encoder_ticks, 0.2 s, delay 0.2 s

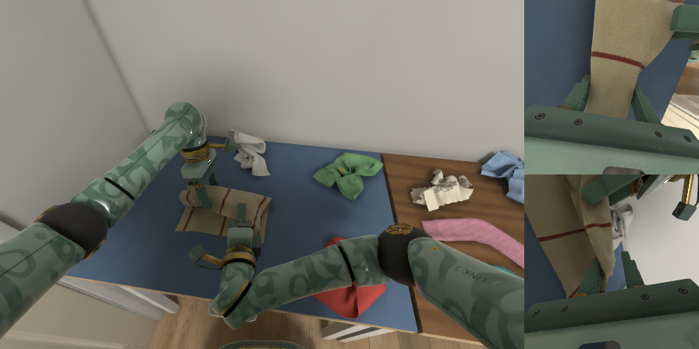R joints 50 3 -108 94 12 -121 61, 421 51 860, 95 4 -30, 30 -7 95, 32. L joints 52 14 -42 65 107 -137 -13, 485 137 842, -33 -16 -93, -94 15 31, 61. Torso joints 353. Base. Head 0 52. Camera 136 0 1383, 62 0 -79, 0 -100 0
2622,2081,814,3116,2190,675,2742,32,2637,2204,1566,2786,3266,494,1904,61,353,0,0,2048,2049,2639

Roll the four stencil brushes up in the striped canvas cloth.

2603,2094,816,3142,2180,650,2745,32,2637,2204,1567,2787,3267,494,1904,58,353,0,0,2048,2049,2640
